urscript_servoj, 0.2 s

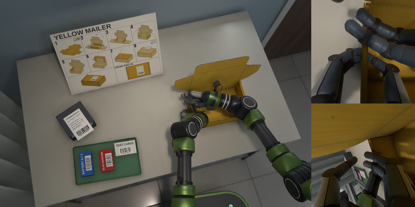R joints -16 13 62 110 -53 66, 595 107 903, 35 76 -55, -23 -50 -84, 14, tips 0 -22 145, 12 11 144, -12 6 142. L joints -10 -3 92 41 -58 76, 551 91 836, 53 1 -85, 2 -100 0, 5, tips 0 13 145, 12 -10 146, -12 -10 145. Torso joints 705. Base. Camera 158 316 2144, 33 -6 -94, -14 -99 1
servoj([-0.2823, 0.2235, 1.0876, 1.9244, -0.9304, 1.1524]) # right
rq_move(227) # right
set_thumb([0.000, -0.022, 0.145]) # right
set_index([0.012, 0.011, 0.144]) # right
set_middle([-0.012, 0.006, 0.142]) # right
servoj([-0.1705, -0.0552, 1.6006, 0.7198, -1.0063, 1.3269]) # left
rq_move(244) # left
set_thumb([0.000, 0.013, 0.145]) # left
set_index([0.012, -0.010, 0.146]) # left
set_middle([-0.012, -0.010, 0.145]) # left
set_torso([0.705])
set_base([0.000, 0.000, 0.0000])

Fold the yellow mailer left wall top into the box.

servoj([-0.2826, 0.2402, 1.0275, 1.9541, -0.9480, 1.0999]) # right
rq_move(180) # right
set_thumb([0.000, -0.023, 0.145]) # right
set_index([0.012, 0.031, 0.148]) # right
set_middle([-0.012, 0.036, 0.149]) # right
servoj([-0.1688, -0.0509, 1.5914, 0.7225, -1.0107, 1.3258]) # left
rq_move(254) # left
set_thumb([0.000, 0.007, 0.143]) # left
set_index([0.012, -0.004, 0.144]) # left
set_middle([-0.012, -0.006, 0.144]) # left
set_torso([0.704])
